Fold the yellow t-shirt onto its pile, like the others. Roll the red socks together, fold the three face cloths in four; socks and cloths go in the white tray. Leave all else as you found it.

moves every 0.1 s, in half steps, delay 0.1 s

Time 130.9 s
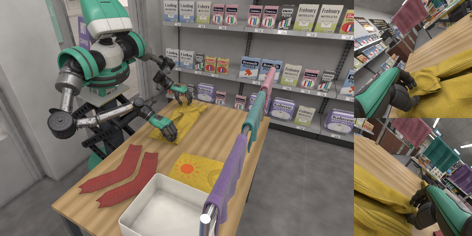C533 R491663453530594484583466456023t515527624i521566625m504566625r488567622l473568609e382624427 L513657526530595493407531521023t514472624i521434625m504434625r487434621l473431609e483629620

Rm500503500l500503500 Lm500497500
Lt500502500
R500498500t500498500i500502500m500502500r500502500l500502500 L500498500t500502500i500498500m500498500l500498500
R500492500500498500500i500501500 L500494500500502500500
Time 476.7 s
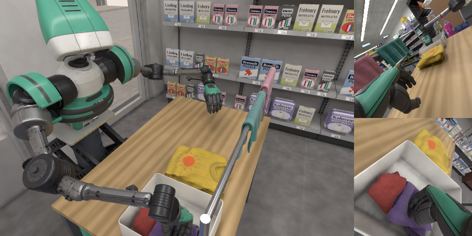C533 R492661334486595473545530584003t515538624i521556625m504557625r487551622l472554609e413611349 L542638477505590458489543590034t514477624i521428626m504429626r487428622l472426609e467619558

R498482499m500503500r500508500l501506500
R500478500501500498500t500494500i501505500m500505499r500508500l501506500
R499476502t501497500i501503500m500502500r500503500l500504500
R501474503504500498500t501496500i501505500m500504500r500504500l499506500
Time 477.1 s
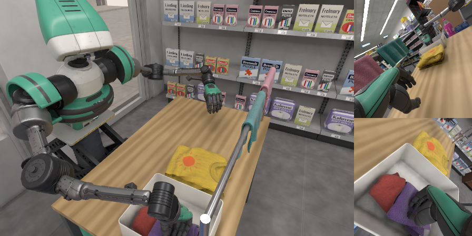C533 R492658334486595473545530584011t515534624i521560626m504560625r487560622l473560609e412610348 L542638477505590458490543590034t514477624i521428626m504429626r487428622l472426609e467619558

R501470506i500503500
R502466508506502499500t500496500i500503500m500504500r500504500l500505500
R502462511507502497500m500502500
R502456511508502495500t500496500i500503500m500503500r500504500l500504500
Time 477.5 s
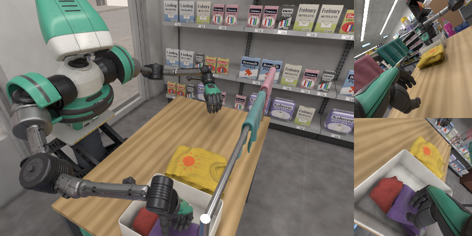C533 R493653335487596476545528585019t515530624i521564625m504564625r487564622l472566609e412608348 L542638477505590458490543590034t514477624i521428626m504429626r487428622l472426609e467619558

R503454514508502495500t500498500l500502500
R504452517508504495500t500496500i500504500m500504500r500504500l500503500
R504452517508504495500t500498500i500502500
R504452517508504495500t500496500i500504500m500504500r500504500l500504500
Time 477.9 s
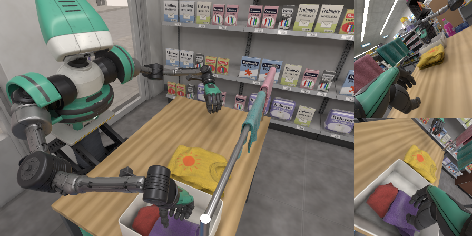C533 R493644338490598481548521585026t515526624i521567625m504567625r487568622l473570609e412606347 L542638477505590458490543590034t514477624i521428626m504429626r487428622l472426609e467619558

R502454518509504497500i500502500r500502500
R504456517508504495500t500496500i500504500m500504500r500504500l500504500
R505460515508502495500m500502500r500502500l500502500
R503466514507502497500t500496500i500504500m500504500r500504500l500504500
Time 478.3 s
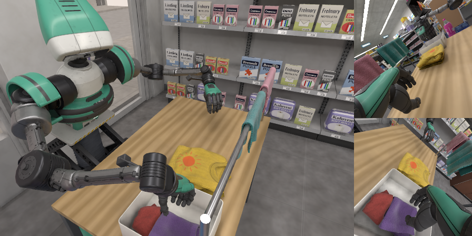C533 R494634341492599487551515585033t515523624i521571625m504572625r487572622l473574609e412605346 L542638477505590458490543590034t514477624i521428626m504429626r487428622l472426609e467619558

R502472511506502499500m500502500r500502500l500502500
R502480508504502498500t500496500i500504500m500504500r500504500l500504500
R501486506
hold
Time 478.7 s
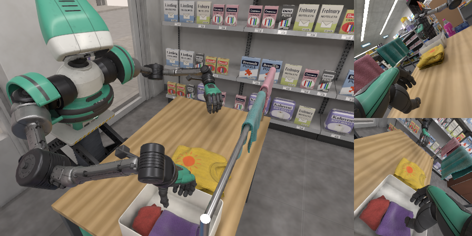C533 R495628344494599491552511584041t515519624i521575626m504575625r487576622l473577609e413603347 L542638477505590458490543590034t514477624i521428626m504429626r487428622l472426609e467619558

hold
hold
hold
B494504500
B483511500
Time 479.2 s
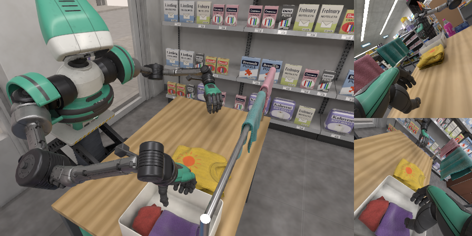C533 R495628344494599491553511584045t515517624i521577626m504577625r487578622l473579609e413603346 L542638477505590458490543590034t514477624i521428626m504429626r487428622l472426609e467619558

B470519500
B460524500
B455527500
B454528500
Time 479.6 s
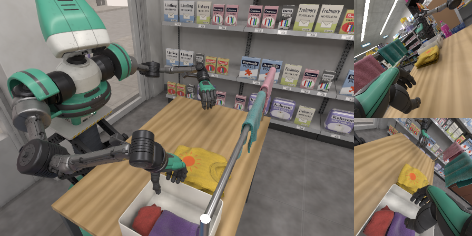C533 R488628357494599491552511584045t515517624i521577626m504577625r487578622l473579609e407603357 L534638490505590458490543590034t514477624i521428626m504429626r487428622l472426609e461619568

B458526500
B466521500
B477515500
B489507500
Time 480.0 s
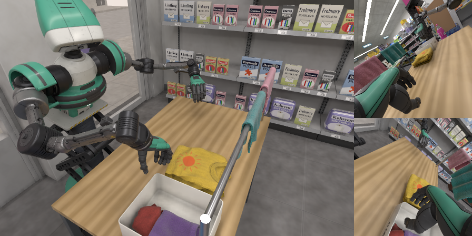C533 R478627374495599491553511584045t515517624i521577626m504577625r487578622l473579609e396603374 L524638507505590457490543590034t514477624i521428626m504429626r487428622l472426609e451619585

hold
hold
hold
hold
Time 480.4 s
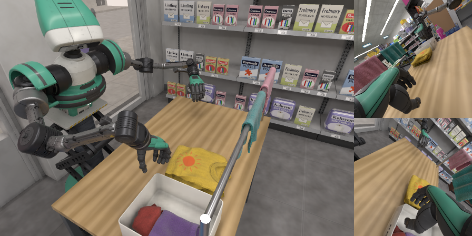C533 R477628374494599491553510584045t515517624i521577626m504577625r487578622l473579609e395603377 L524638507505591458489543590034t514477624i521428626m504429626r487428622l472426609e449619588

hold
hold
hold
hold
